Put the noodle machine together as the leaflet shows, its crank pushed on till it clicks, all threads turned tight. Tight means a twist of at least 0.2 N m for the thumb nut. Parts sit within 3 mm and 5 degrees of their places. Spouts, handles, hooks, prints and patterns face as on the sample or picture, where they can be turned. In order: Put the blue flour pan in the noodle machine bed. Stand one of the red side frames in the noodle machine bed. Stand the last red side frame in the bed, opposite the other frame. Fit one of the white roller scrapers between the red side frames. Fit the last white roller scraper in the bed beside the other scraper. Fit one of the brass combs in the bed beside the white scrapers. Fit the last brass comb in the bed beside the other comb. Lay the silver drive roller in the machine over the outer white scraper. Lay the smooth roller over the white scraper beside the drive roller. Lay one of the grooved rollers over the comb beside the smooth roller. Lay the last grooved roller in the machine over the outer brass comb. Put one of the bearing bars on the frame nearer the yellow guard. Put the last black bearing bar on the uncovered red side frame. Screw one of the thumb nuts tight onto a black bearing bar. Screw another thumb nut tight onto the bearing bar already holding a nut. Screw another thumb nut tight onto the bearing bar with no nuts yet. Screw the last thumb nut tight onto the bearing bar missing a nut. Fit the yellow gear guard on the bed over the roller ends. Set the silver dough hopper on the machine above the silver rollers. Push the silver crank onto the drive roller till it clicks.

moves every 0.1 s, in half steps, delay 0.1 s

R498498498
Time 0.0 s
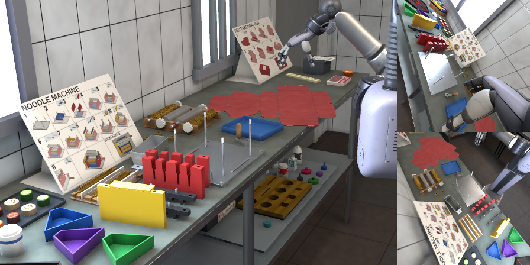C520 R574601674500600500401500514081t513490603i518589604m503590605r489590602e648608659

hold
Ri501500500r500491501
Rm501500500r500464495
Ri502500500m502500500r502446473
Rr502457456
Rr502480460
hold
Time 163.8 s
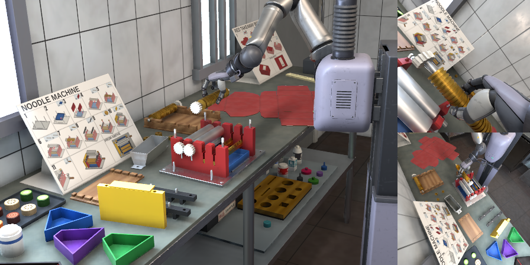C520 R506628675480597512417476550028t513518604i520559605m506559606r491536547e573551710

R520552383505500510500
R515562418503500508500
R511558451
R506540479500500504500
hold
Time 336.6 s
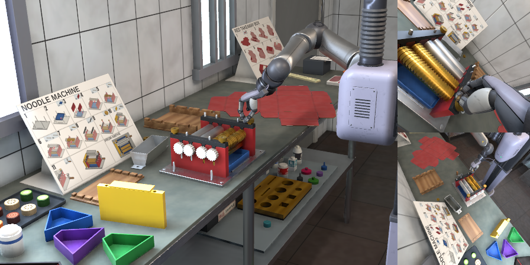C520 R535643665499600500420499560000t521542599i519549605m505555606r491536547e597585712

Rt492478505i500510500m500504499r500499506
Rt491475505m500504499r500499505
Rt490472505m500503499r500500504
hold
Rt499497500
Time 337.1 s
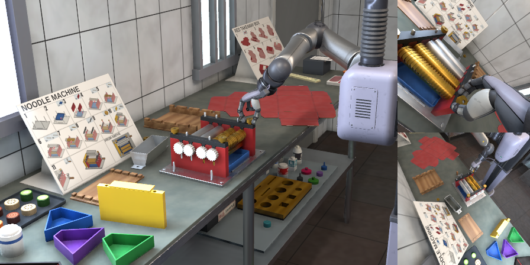C520 R536643664499600500420499560028t513520604i520559605m505562605r491534554e597585712

R498498498t501503500
R494480501m500498500
R487460509t501503500m500498500
R472438521
R458428537500498500500e519484504
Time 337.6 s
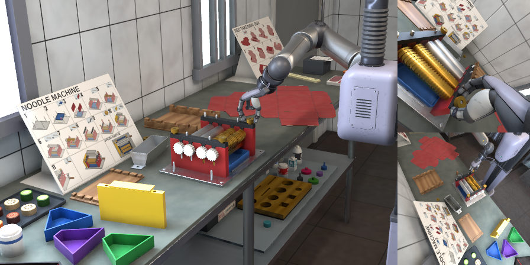C520 R535641665500600500420500559030t512518604i520560605m505560605r491534555e598584712

R436440561500496500500e515496506
R418460581500496500500e507510507
R406482597500496500500e496516504
R404494597e486518500
R418498583e484516498
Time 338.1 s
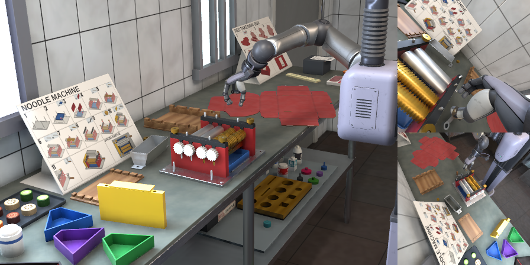C520 R522630677500600499418500558029t512519604i520560605m505560605r491534555e600583713

R438498563502498502500
R464498536
R482500516
hold
R498498500500500500500
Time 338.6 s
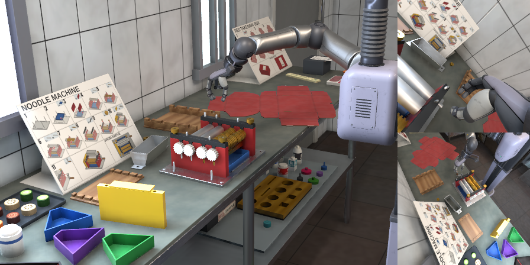C520 R510630689500600500418500557029t512519604i520560605m505560605r491534555e597585712

hold
hold
hold
B503502500
B511509499
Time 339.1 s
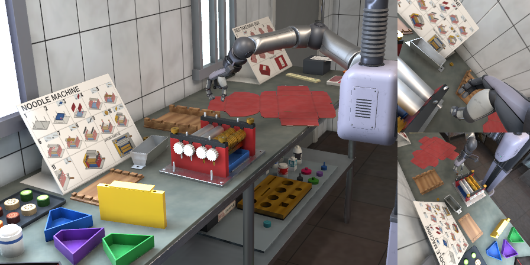C520 R510630690500600500418500557029t512519604i520560605m505560605r491534555e597585712

B523518497
B535527496
B543534496
B547537495
B547537495
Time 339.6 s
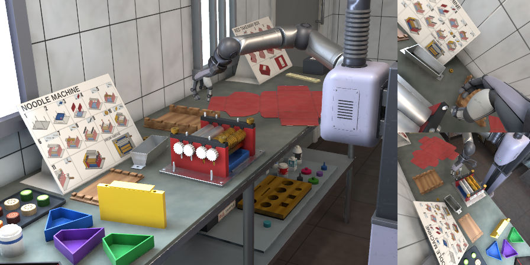C520 R494630688500600500418500557029t512519604i520560605m505560605r491534555e581585710

B543533495
B535527496
B524519497
B512510499
hold
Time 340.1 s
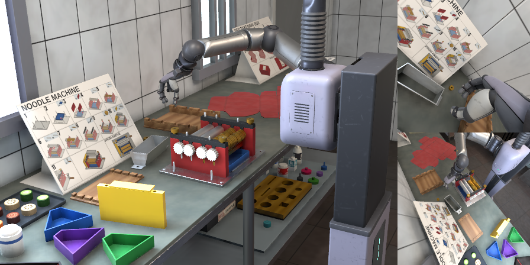C520 R469631686500600500419500559029t512519604i520560605m505560605r491534555e558585707

R508496499
hold
hold
hold
hold
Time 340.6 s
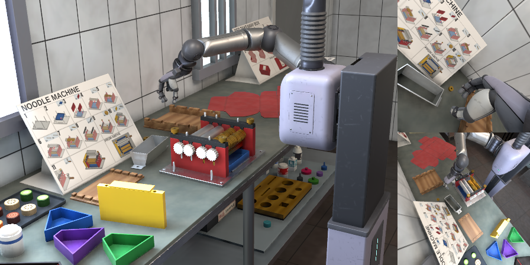C520 R469630686500600500419500559029t512519604i520560605m505560605r491534555e557585706

hold
R489510511t500498500i500502500m500502500
R471526527
R449546550500498500500
R433562568
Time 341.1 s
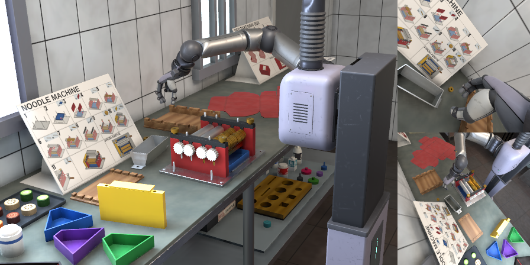C520 R467632688500600499419500559031t512518604i520561605m505561605r491534555e556586706

R424572579502496500500e454550485
R420578583
R424586579502496502500
R433590570
R451584551
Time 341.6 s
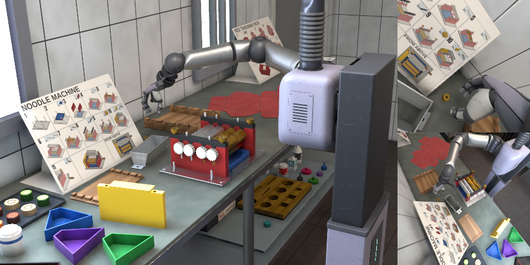C520 R453646703500600499418501557032t512517604i520562605m505562605r491534555e547595703

R469570531502498502500
R486544516
hold
hold
R500500498500500500500
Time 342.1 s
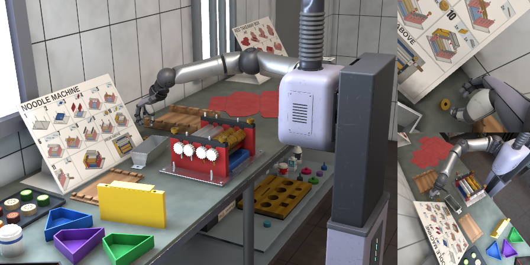C520 R446659710500600500417500556032t512517604i520562605m505562605r491534555e541602699

hold
hold
hold
R502518496
R502540496e496524498
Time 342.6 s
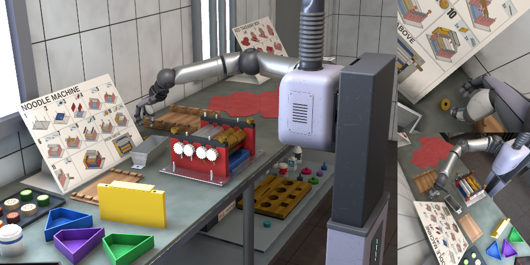C520 R446659710500600500417500556032t512517604i520562605m505562605r491534555e540603699

R502556496e495532494
R500560496e495538494
R500554498e491532493
R502546498
R502530498
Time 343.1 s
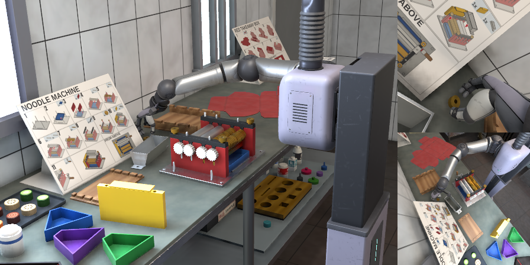C520 R446670710500600500417500556032t512517604i520562605m505562605r491534555e539608698

hold
hold
hold
hold
Rt500504500i500497500m500496500
Rt500505500i500496500
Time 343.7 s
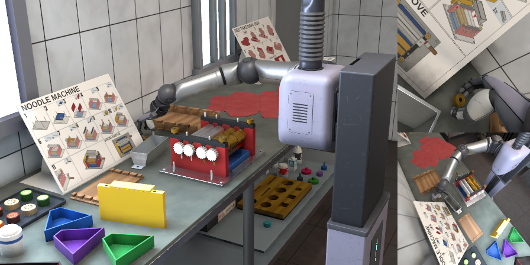C520 R446673710500600500417500556032t512517604i520562605m505562605r491534555e539610697

Rt500505500m500496500
Rt500504500i500496500m500496500
Rt500504500i500496500m500496500
Rt500502500m500495500
Rt500503499i501500500m500499499
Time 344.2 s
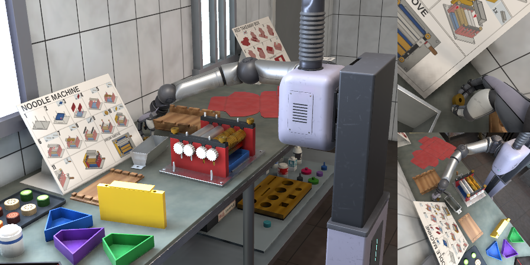C520 R446673710500600500417500556022t512522605i520556605m505556605r491534555e539610697

Rt501510497i500498499m500497498r500500499
Rt502516495i499495498m500494497r500500497
Rt502516495i499493498m500493497
Ri499492498m500492497
Rr500500498
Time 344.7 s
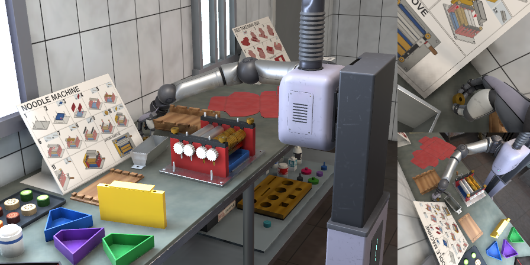C520 R446673710500600500417500556019t513525604i520556605m505556605r491534553e539610697

Rr500500498
Rr500500498
hold
Rr500501498
hold
R502488498
R502468498m499493498r500501498
R500438498500496500500
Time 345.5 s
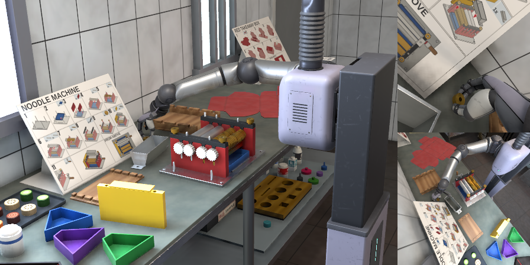C520 R446672710500600500417500556019t513525604i520556605m506555604r491535549e539610697

R500406498500488500500
R500380498500480500500e516450514
R502362498500474500500e518446514
R504354496500468500500e519448512
R506354495500462500500e517450508
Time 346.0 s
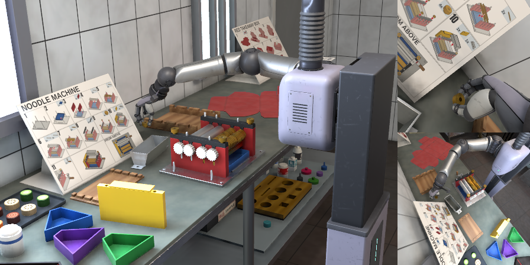C520 R446655710500600500413500549019t513525604i520556605m505555605r491536547e542602700

R513372491500458500500e521460510
R525404487500454500500
R536438482500450500500
R544466481500448500500
R550484479500448500500
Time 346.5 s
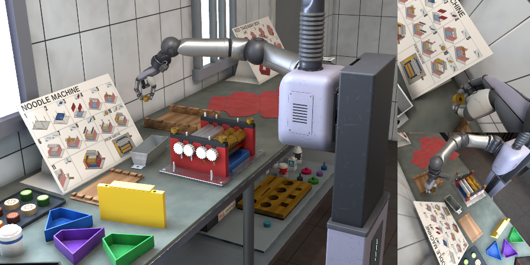C520 R449632708500600500402500522019t513525604i520556605m505555605r491536547e546594703

R552492478500448500500
R554496476500448500500
R552498476500448500500
R552498476500448500500e537522522
R552498476500448500500
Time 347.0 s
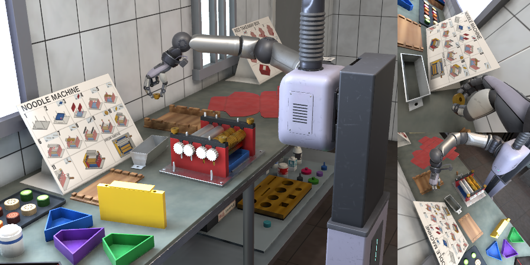C520 R459630705500600500401500486019t513525604i520556605m505555605r491536547e555596709

R552498476500448500500
R552498476500448500500
R552498476500448500500
R552498476500448500500
R552498476500448498500
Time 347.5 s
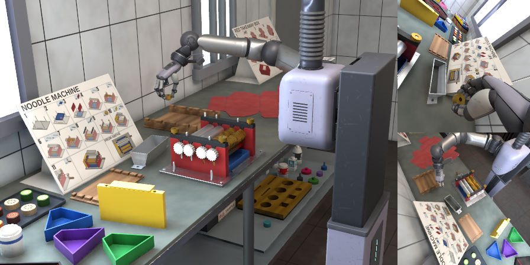C520 R469630701500600500412500452019t513525604i520556605m505555605r491536547e561599712

R552498476500448498500t500514496i498491498
R552498476500448500500e515514506
R554498476500448500500
R554498476500448500500
R552498476500448498500
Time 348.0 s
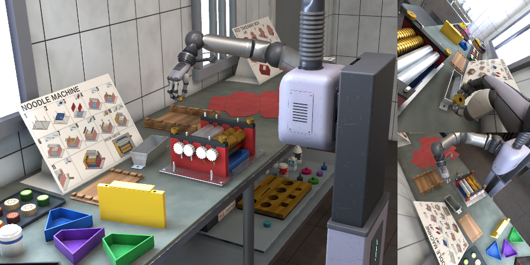C520 R479630696500600500435500424019t512524604i520555605m505555605r491536547e565601713

R552498476500448500500
R552498476500448500500
R552498476500448500500
R552500478500448498500e504510502
R550504479500450498500
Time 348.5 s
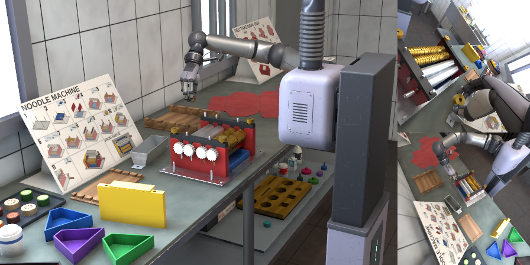C520 R490630692500600500466500406019t511524604i520555605m505555605r491536547e567602714

R546514479500450498500t503515495m501493497
R538522482500456500500
R529532487500464500500
R517532490500474500500
hold
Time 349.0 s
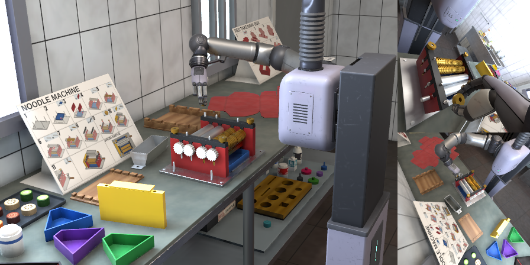C520 R499634689500600500497500400019t512524604i520555605m506555605r491536547e568604715

R504510496
hold
hold
hold
R500508500500500498500
R498516500
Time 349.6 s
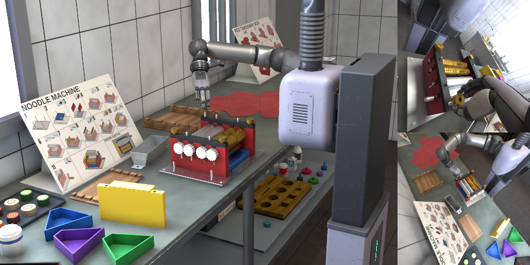C520 R500637689500600500504500400019t513524604i520555605m506555605r491536547e568605715

R498522500
R500520498
hold
R502506498
hold
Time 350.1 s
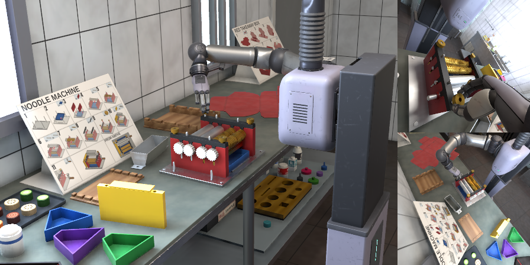C520 R499640689501600500504500400019t513524604i520555605m506555605r491536547e568606714

hold
hold
R500504498
R500510498500506500500
R500510498500528500500
R500506498500554500500
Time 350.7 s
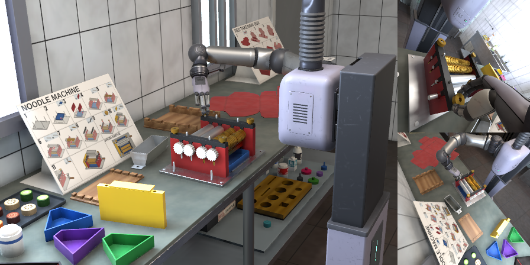C520 R499642689501600500502500400019t512524604i520556605m506555605r491536547e568607715

R500502498500582500500
R502502498500594500500
R500500498500574500500
R500500498498544500500
hold
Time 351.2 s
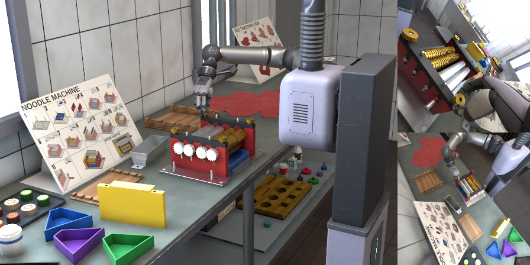C520 R499642689501600499455500411019t512524604i520555605m506555605r491536547e579606717

hold
hold
Rt504515496i499492497m499493498
R497500494t502507498i499496499m499497499
R495500488502500500500t499500500i500500501m501500500
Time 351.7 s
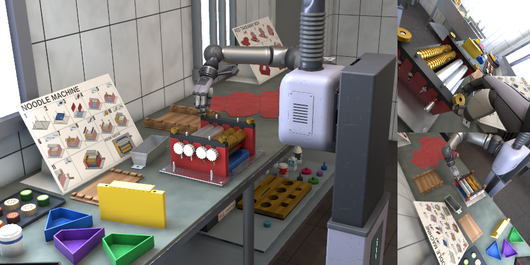C520 R499642689500600498450499413019t512524604i520555605m506555605r491536547e581606717

R496500480t500499500i500502500m501502500
R501500474t500498500i500503500m501503500
R505500469i500503500m500503500
R505500467
R501500468t502506499i500501500
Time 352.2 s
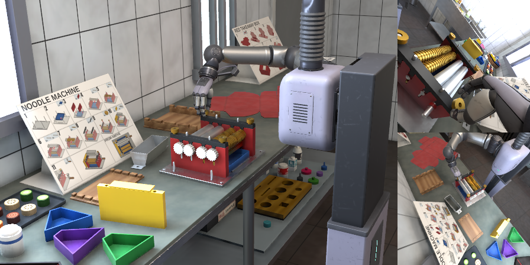C520 R500642686500600499450500413032t509514605i520558605m506558605r491536547e581605717

R493500469t503509499
R483500474t502512498
R476500478t500514498
R471500489500500502500t497514498
R470500501t495511498
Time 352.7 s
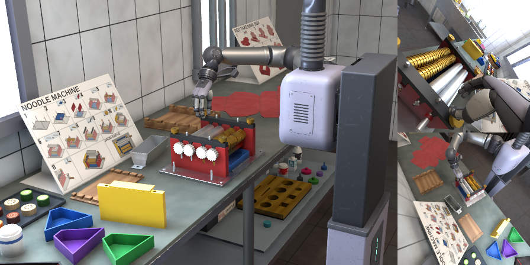C520 R498642681501600499450500413025t518522604i520559605m506558605r491536547e578605717

R473500513t493507498
R480500520t493502499
R490500523t494497500
R498498522t496495501
R508498521t498493502
